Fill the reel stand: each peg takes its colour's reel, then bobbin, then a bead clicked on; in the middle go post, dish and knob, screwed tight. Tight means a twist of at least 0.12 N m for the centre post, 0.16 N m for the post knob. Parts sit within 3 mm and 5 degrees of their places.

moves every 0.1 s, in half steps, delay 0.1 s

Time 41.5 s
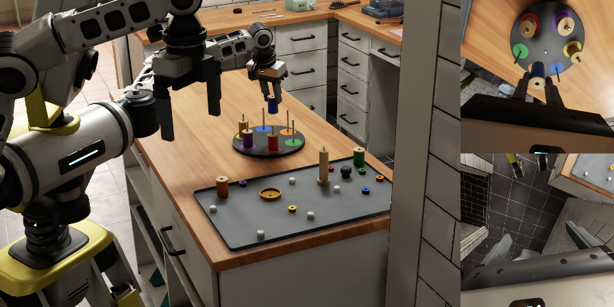C526 R479610505500600500560500580110e411578499 L523680713516597520422500562030e448640676

L476504581502484501500
L484502558500488500500
L493500529
L499500508
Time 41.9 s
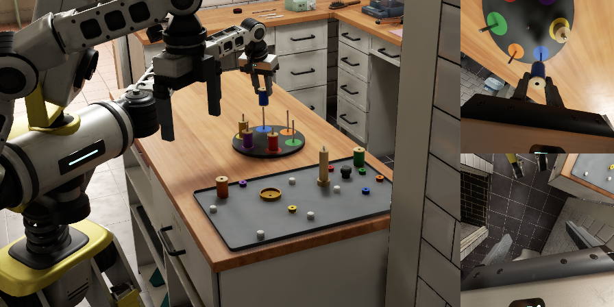C526 R479610505500600500560500580110e411578499 L517681731513597521414500552030e454639675

hold
hold
L501506498
L501512498
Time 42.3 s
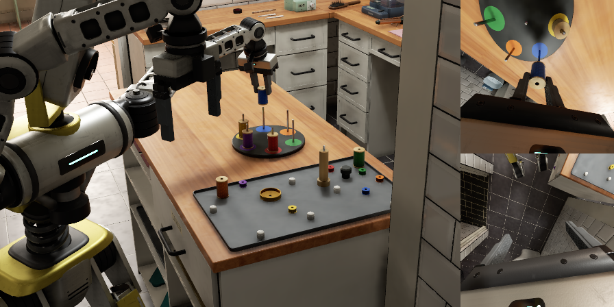C526 R479610505500600500560500580110e411578499 L517681732513597522414500552030e455639675

L500516500
L500524500
L500550500
L500574500
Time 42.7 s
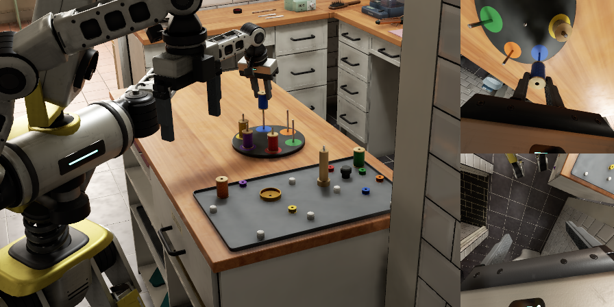C526 R479610505500600500560500580110e411578499 L517686732513597522414500552030e454640675

L502578501
L502568501
L501540498
hold
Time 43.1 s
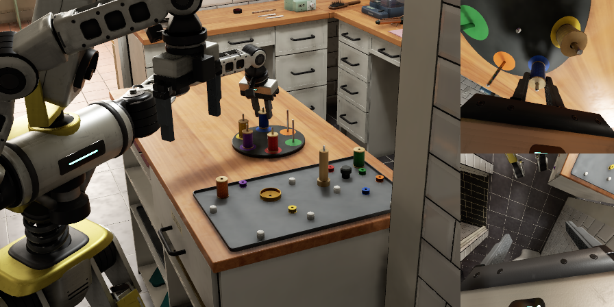C526 R479610505500600500560500580110e411578499 L517702732513597522414500552030e454647675

L500500500
hold
L500500500500500500510
hold
hold
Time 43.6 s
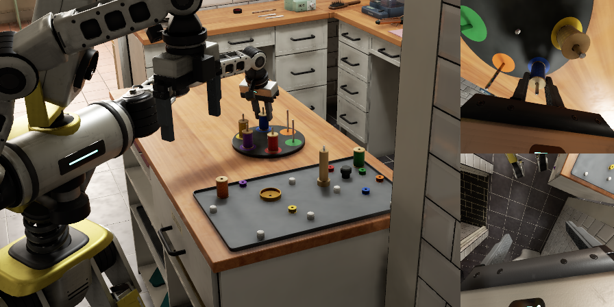C526 R479610505500600500560500580110e411578499 L517703732513597522414500552030e454648675

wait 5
L497500501
hold
hold
hold
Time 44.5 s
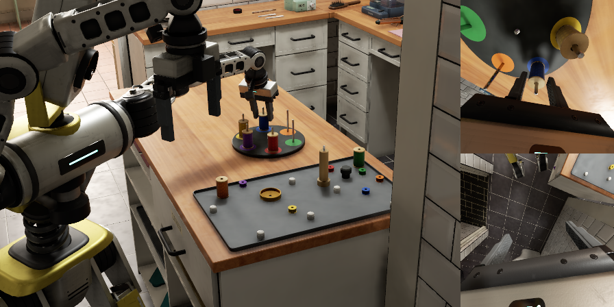C526 R479610505500600500560500580110e411578499 L517703732513597522414500551040e454648675

L500466500
L503432499
L511416489500502500500
L524418475500506500500
